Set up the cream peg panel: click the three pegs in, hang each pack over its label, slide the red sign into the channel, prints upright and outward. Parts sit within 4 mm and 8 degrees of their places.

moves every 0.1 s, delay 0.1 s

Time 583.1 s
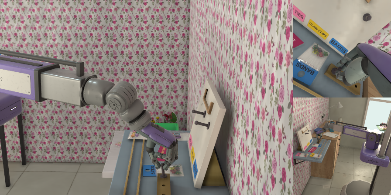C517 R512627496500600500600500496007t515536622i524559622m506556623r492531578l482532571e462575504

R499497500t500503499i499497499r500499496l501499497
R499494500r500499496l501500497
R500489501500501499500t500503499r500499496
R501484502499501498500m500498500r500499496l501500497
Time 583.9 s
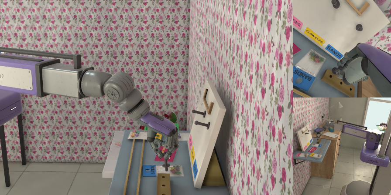C517 R514618498507600496599492493004t515539621i523560622m506554622r492529570l483531563e459570509

R506487524494504483500i500497499
R505488526494503483500t500504499m500498499l501500499
R505489527495502483500t500505499i500496500r499500497l501500499
R506490527496501482500l501500498
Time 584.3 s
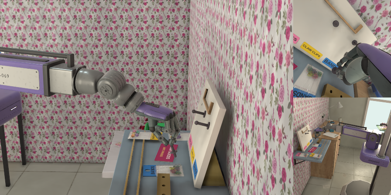C517 R518613508530595487594469489003t515539621i524560622m506554622r492529569l483531562e452573523

R506490527496501482500r500500497
R505491528497500482500
R504492525498499484500t501507498i499496499m500497499r500500497
R503494518499499488500
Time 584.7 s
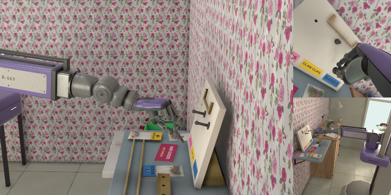C517 R521608520553582481583444490003t515539622i524559622m506554622r492529567l483531560e447579535

R503495515500499490500
R503496513499500491500
R503495515499499490500
R504493522500497487500
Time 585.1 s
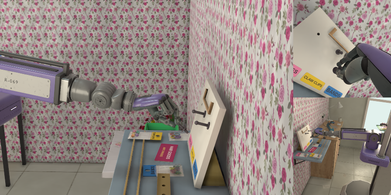C517 R523605527566573481573432492002t515539622i524560622m506553622r492529566l483531559e445584540

R505492527500495483500
R506492528500494482500
R506492527501495482500
R506493525501494483500
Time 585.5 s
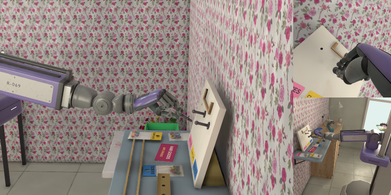C517 R526602538582556485556417496002t515539622i524560622m506553622r492529566l483531559e444591546

R506493524501493483500
R507493521501493484500
R507495518501494486500
R505496513501496490500
